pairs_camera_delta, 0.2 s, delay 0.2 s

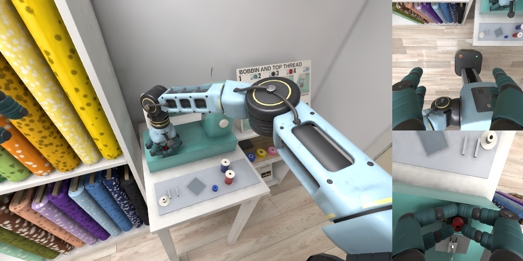R -111 80 617, 1 76 65, -88 32 -36, 0, tips 19 -6 108, 19 7 108, -19 13 110, -19 -13 110. L -242 3 136, 0 74 67, 95 -21 23, 112, tips 19 66 131, 19 -66 131, -19 -66 131, -19 66 131. Base. Head -18 42. Camera 561, 0 -74 -67

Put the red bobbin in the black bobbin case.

R: position x=-2 y=+1 z=+9 rotation rx=+0.6 ry=+0.0 rz=+0.4 thumb thumb_x=+0 thumb_y=+1 thumb_z=+0 index index_x=+0 index_y=-2 index_z=-1 middle middle_x=+0 middle_y=-5 middle_z=-2 ring ring_x=+0 ring_y=+5 ring_z=-2 | L: position x=+0 y=+0 z=+0 | base forward=+0 left=+0 turn_left=+0.0 | head pan=+0.1 tilt=+0.0
